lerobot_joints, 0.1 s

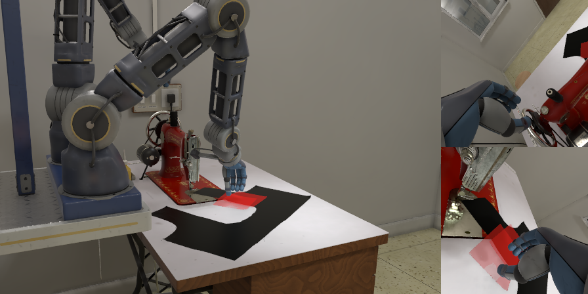R joints 15 45 27 133 -14 -25 -27, 605 -1 49, 2 2 -100, 75 66 3, 29, tips 13 19 105, 18 60 105, 3 60 105, -10 61 102. L joints 49 1 -2 123 46 41 -82, 515 376 326, 0 0 -100, -100 0 0, 27, tips 13 -20 104, 18 -60 105, 4 -59 105, -10 -60 102. Torso joints 519. Camera 46 -1087 455, 42 88 -22, 90 -43 1
{"right_j1.pos": 15.0, "right_j2.pos": 44.6, "right_j3.pos": 27.0, "right_j4.pos": 133.2, "right_j5.pos": -14.2, "right_j6.pos": -25.4, "right_j7.pos": -27.3, "right_grip.pos": 35, "right_thumb_x.pos": 12.9, "right_thumb_y.pos": 18.7, "right_thumb_z.pos": 104.6, "right_index_x.pos": 17.6, "right_index_y.pos": 59.7, "right_index_z.pos": 105.3, "right_middle_x.pos": 3.4, "right_middle_y.pos": 60.2, "right_middle_z.pos": 105.2, "right_ring_x.pos": -10.4, "right_ring_y.pos": 60.6, "right_ring_z.pos": 102.4, "left_j1.pos": 48.8, "left_j2.pos": 0.6, "left_j3.pos": -2.0, "left_j4.pos": 122.8, "left_j5.pos": 45.5, "left_j6.pos": 40.8, "left_j7.pos": -82.0, "left_grip.pos": 34, "left_thumb_x.pos": 12.8, "left_thumb_y.pos": -19.6, "left_thumb_z.pos": 104.0, "left_index_x.pos": 17.7, "left_index_y.pos": -59.7, "left_index_z.pos": 105.2, "left_middle_x.pos": 3.5, "left_middle_y.pos": -59.4, "left_middle_z.pos": 105.2, "left_ring_x.pos": -10.5, "left_ring_y.pos": -59.8, "left_ring_z.pos": 102.3, "t1.pos": 519.3}

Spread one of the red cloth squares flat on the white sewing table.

{"right_j1.pos": 13.9, "right_j2.pos": 48.2, "right_j3.pos": 25.5, "right_j4.pos": 132.4, "right_j5.pos": -14.4, "right_j6.pos": -28.5, "right_j7.pos": -28.4, "right_grip.pos": 35, "right_thumb_x.pos": 12.9, "right_thumb_y.pos": 18.3, "right_thumb_z.pos": 104.1, "right_index_x.pos": 17.6, "right_index_y.pos": 59.2, "right_index_z.pos": 105.5, "right_middle_x.pos": 3.4, "right_middle_y.pos": 60.1, "right_middle_z.pos": 105.2, "right_ring_x.pos": -10.5, "right_ring_y.pos": 60.9, "right_ring_z.pos": 102.3, "left_j1.pos": 48.8, "left_j2.pos": 0.6, "left_j3.pos": -2.0, "left_j4.pos": 122.8, "left_j5.pos": 45.5, "left_j6.pos": 40.8, "left_j7.pos": -82.0, "left_grip.pos": 34, "left_thumb_x.pos": 13.0, "left_thumb_y.pos": -19.3, "left_thumb_z.pos": 104.0, "left_index_x.pos": 17.6, "left_index_y.pos": -59.2, "left_index_z.pos": 105.3, "left_middle_x.pos": 3.5, "left_middle_y.pos": -59.3, "left_middle_z.pos": 105.2, "left_ring_x.pos": -10.5, "left_ring_y.pos": -59.7, "left_ring_z.pos": 102.3, "t1.pos": 519.4}
